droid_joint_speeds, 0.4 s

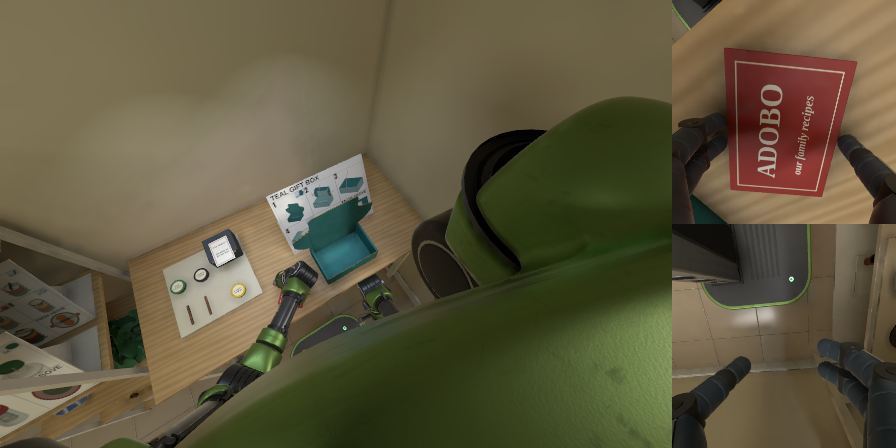R joints 5 -29 83 -3 -93 -4, 110 -231 772, 0 0 -100, 100 0 0, 60, tips 0 -39 145, 12 38 146, -12 38 146. L joints -49 1 70 -40 -82 -71, 364 3 835, 0 -1 -100, 63 78 -1, 102, tips 0 59 145, 12 -60 146, -12 -60 146. Torso joints 833. Base. Camera 85 -34 1819, 40 -24 -89, -52 -86 0

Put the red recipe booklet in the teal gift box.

[0.00, 0.00, 0.00, 0.00, 0.00, 0.00, 0.52, 0.000, 0.000, 0.000, 0.000, 0.000, 0.000, 0.000, 0.000, 0.000, 0.00, -0.02, 0.07, 0.01, -0.05, -0.03, 0.36, 0.000, -0.016, 0.003, 0.000, 0.007, 0.001, 0.000, 0.006, 0.001, 0.000, 0.000, 0.000, 0.000]
